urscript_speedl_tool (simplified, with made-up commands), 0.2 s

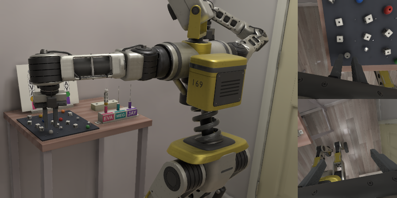R 246 230 1543, 0 100 0, 79 0 61, 110. L -334 462 1180, 1 100 0, 91 -1 42, 21. Base. Camera 501, 2 28 96, 100 -6 0

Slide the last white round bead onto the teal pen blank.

right: speedl(in_tool([0.000, 0.000, 0.000, 0.00, 0.00, 0.00]), a=5)
right: rq_move(0)
left: speedl(in_tool([0.000, 0.000, 0.030, 0.03, 0.00, 0.02]), a=5)
left: rq_move(206)
set_base([0.000, 0.000, 0.00])
